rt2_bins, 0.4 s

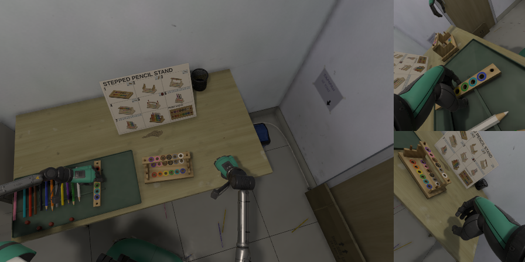R 606 -219 900, 10 -7 -99, 62 78 1, 24, tips 15 27 124, 21 66 125, 4 66 126, -13 67 122, -28 69 110. L 384 308 772, 9 -8 -99, -54 84 -11, 26, tips 15 -18 125, 15 -74 125, 6 -43 74, -10 -40 66, -22 -39 59. Base. Camera 271 -228 1937, 41 16 -90, 37 -93 1

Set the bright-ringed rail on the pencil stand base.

0 128 128 128 128 128 128 191 128 128 128 128 128 128 128 128 128 128 128 128 128 128 128 129 125 127 122 130 122 229 128 123 127 128 133 127 128 128 127 128 128 127 128 127 127 128 128 128
